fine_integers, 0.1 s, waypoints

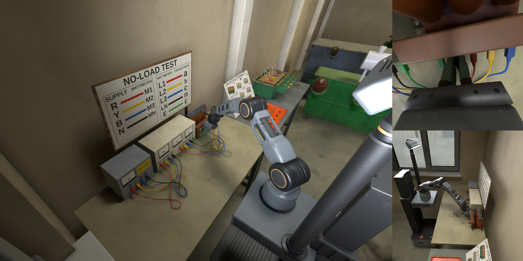R 623 -257 62, 36 0 -93, -1 -100 0, 11. Base. Camera 66 616 872, 47 -63 -62, -79 -61 2
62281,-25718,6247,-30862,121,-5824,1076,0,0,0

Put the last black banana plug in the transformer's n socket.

63365,-25776,6138,-30904,370,-6011,0,42,0,1
